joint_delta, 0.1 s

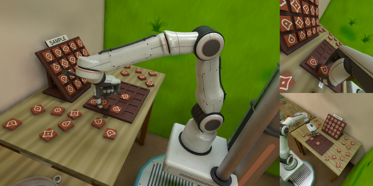R joints -24 15 99 -69 105 86, 555 68 64, -5 -7 -100, 6 -100 6, 26, tips 21 34 177, 21 98 178, 9 64 89, -14 60 80, -31 60 72. Torso joints 327. Base. Camera 229 711 602, 19 -82 -55, -94 -31 14

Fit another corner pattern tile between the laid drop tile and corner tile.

R510518495496516516485t501514498i502487498m500500500r500500499l501500500 B500500500
